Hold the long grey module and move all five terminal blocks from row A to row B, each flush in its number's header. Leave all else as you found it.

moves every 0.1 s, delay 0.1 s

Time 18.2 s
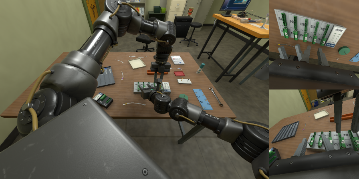C548 R514618364467534588594511531050e594584271 L537615368499597474600500497024e482526364

R498525500 L498517500
R499526500 L498516499
R500523499499500501500 L499513499
R500518499497500502500 L500508499
R501512499 L500504499
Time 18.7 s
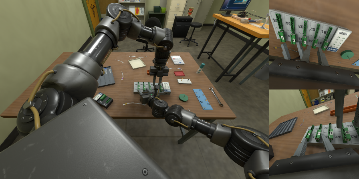C548 R513629364466534588594512532049e591590269 L536622367499597474600500497024e482531365

R501513498 L500502501
hold
hold
hold
hold
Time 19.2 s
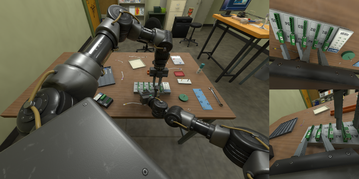C548 R513629364466533588594511532049e591591270 L536623368499597475600500497024e482531366

hold
L501501502
L501501503
hold
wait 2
R501516499494500501500 L501503502499499500500
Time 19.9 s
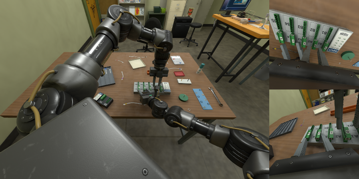C548 R513629364466533588594511532049e591591270 L537623368499597475600500497024e483531366

R501519498494500502500 L501506502
R501520498 L501509502
L500512502
L500513503
L500512503
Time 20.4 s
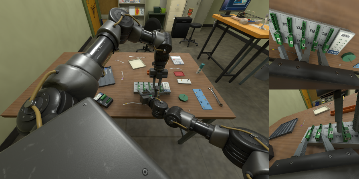C548 R514629365466532588594512532049e591591270 L537627368499597474600500498024e483534367

L501508502
hold
hold
L500501502500500500475
hold
hold
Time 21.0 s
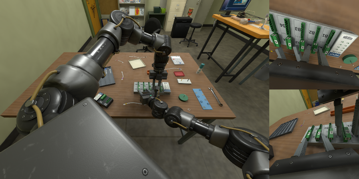C548 R514629365466532588594511532049e591591270 L537628368499597474600500498024e483535367

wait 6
L501502503
hold
L501503504
hold
hold
L501501503
L501499502
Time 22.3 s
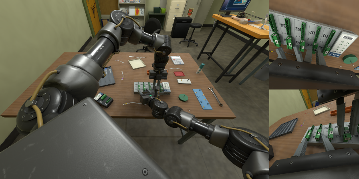C548 R514629365466532588594511532049e591591270 L537628368499597474600500498014e484535367

L501495502
L501489502
L501483502
L501479502
L501481502
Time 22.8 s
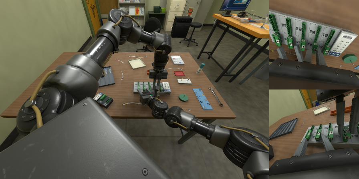C548 R513629364466532588594512532049e591591269 L537624368499597474600500498014e482532366

L500493502
hold
hold
hold
hold
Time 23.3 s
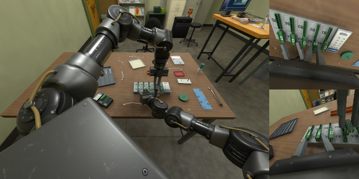C548 R514629365466532588594512532049e591591270 L537622368499597474600500498014e482531366

hold
hold
L500502502
hold
hold
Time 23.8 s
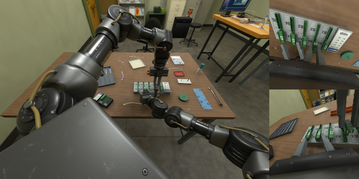C548 R514629365466532588594511532049e591591270 L537622368499597474600500498014e482531366

hold
L493502506
L484502510
L471502516
L461502520
L455503522
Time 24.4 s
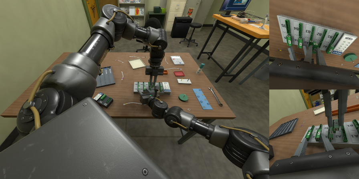C548 R513629365466532588594512532049e591591270 L526622373500597474600500498014e473531368

L453503523500500500500
L460503521
L467504517501500500500
L482508511
L494511505
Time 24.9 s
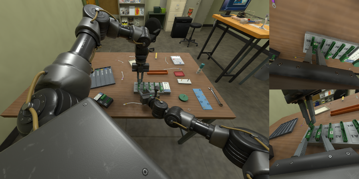C548 R514629365466532588594511532049e591591270 L507624381500597476600499498014e457532370

L500509502
L501505502
hold
hold
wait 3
L501503502
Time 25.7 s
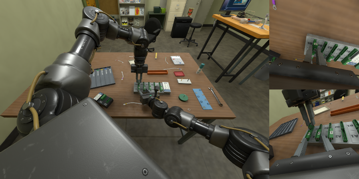C548 R514629365466532588594512532049e591591270 L507626381500597476600500498014e458533370

L501504502
L501507503
L501509503
L501511503499500500500
L501513503
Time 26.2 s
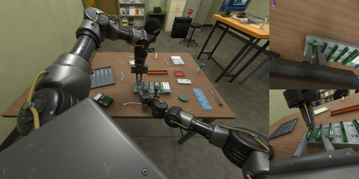C548 R514629365466532588594511532050e591591270 L507627381500597475600500498014e459534371

L501513503
hold
hold
L500507503
L500503503500500500510
L501502503500500500506
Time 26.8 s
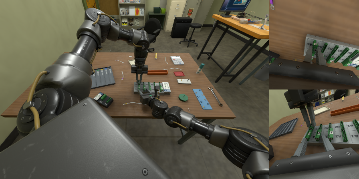C548 R514629365466532588594512532049e591591270 L507627381499597475600500498014e459534370

hold
hold
L500500502
L500495502
L501489502
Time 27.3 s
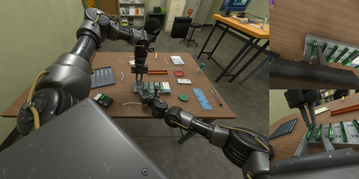C548 R513629365466532588594512532049e591591270 L507626381499597475600500498020e458533370

L506491498499500500500
L510498495
L509506496
L504510500499500500500
L501514502
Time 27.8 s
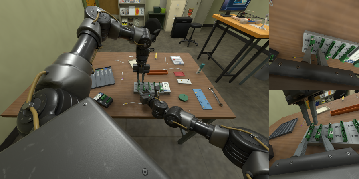C548 R513629365466532588594512532049e591591270 L510625379499597474600500498020e460533370

L500515502
L500518502
L500522503
L500522503
hold
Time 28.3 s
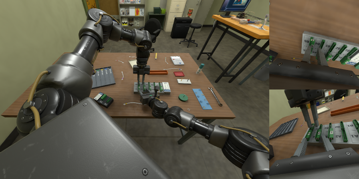C548 R514629365466532588594511533050e591592271 L510627380499597475600501498021e462534371

hold
R500520499 L500506502
L499496500
L496490490
L493489479499500499505
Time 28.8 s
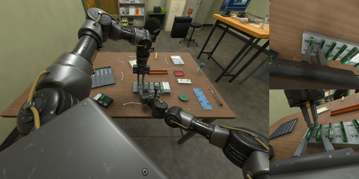C548 R513629364466532588594512532049e591591270 L509625377499597474600501498020e458533370

L492496477
R500520499493500501500 L494505483
L498511492
L500513498
L500513502
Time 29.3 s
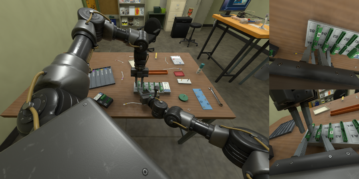C548 R513629365466532588594511532049e591591270 L507626369499597474600500498025e453534370

L500512503
L500509503
L500505502500500500500
hold
L501502502500500500475
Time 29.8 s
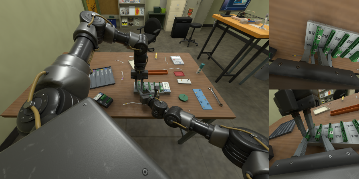C548 R513629365466532588594511532050e591591270 L507629369499597474600500498025e453536371

hold
hold
R500520499 L501502503
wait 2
L501500503
L501498502
L501494502
